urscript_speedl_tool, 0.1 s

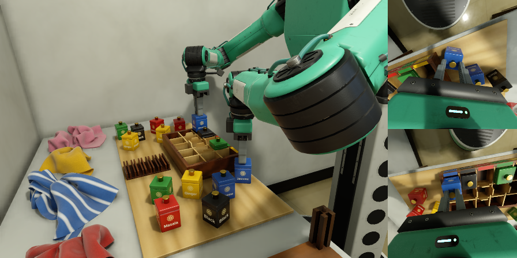R 3 284 935, 0 100 0, 37 0 -93, 15. L 121 339 653, 0 100 1, -18 1 -98, 32. Base. Camera 1187, -2 35 93, 100 6 0

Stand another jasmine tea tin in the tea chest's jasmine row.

speedl(in_tool([0.001, 0.001, 0.107, 0.00, 0.00, 0.00]), a=5) # right
rq_move(255) # right
speedl(in_tool([-0.001, -0.004, 0.013, 0.00, 0.00, 0.00]), a=5) # left
rq_move(255) # left
set_base([0.000, 0.000, 0.00])
